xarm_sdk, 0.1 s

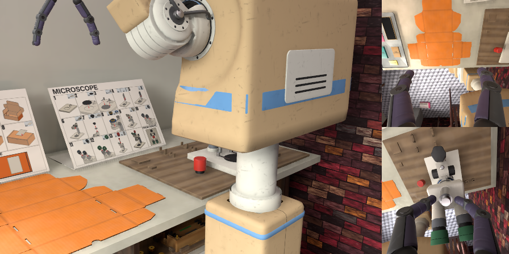R 311 -283 329, 0 0 -100, -30 -95 0, 37, tips 0 -27 146, 0 26 147. L 350 291 438, 0 0 -100, 0 -100 0, 126, tips 0 75 146, 0 -74 147. Base. Camera -500 713 452, 70 -68 -24, -70 -72 1
right.set_servo_cartesian([310.8, -282.6, 329.4, 179.9, -0.3, -17.5])
right.set_gripper_position(246)
right.move_thumb(0.0, -26.7, 145.6)
right.move_index(0.0, 26.4, 146.7)
left.set_servo_cartesian([350.3, 291.0, 437.9, -180.0, 0.1, 0.0])
left.set_gripper_position(850)
left.move_thumb(0.0, 74.6, 146.0)
left.move_index(0.0, -74.1, 146.5)
base.move(0.0, 0.0, 0.0)

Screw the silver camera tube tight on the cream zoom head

right.set_servo_cartesian([310.8, -282.9, 329.2, 179.9, -0.3, 10.4])
right.set_gripper_position(245)
right.move_thumb(0.0, -26.9, 145.6)
right.move_index(0.0, 27.1, 146.3)
left.set_servo_cartesian([350.5, 290.5, 438.0, -180.0, 0.1, 0.0])
base.move(0.2, -0.2, 0.0)
